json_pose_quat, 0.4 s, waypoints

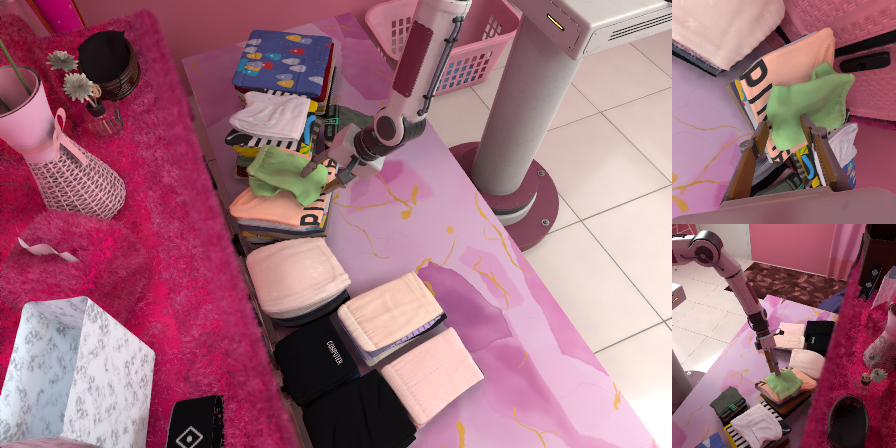R 655 107 189, 47 -39 -79, 62 -50 61, 54. Camera 831 729 1019, -17 -50 -85, -93 37 -4
{"arm": {"position": [0.655, 0.107, 0.189], "rotation": [0.291, 0.854, 0.409, 0.135], "gripper": 0.054}}

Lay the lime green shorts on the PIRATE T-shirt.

{"arm": {"position": [0.661, 0.102, 0.168], "rotation": [0.284, 0.857, 0.409, 0.133], "gripper": 0.027}}
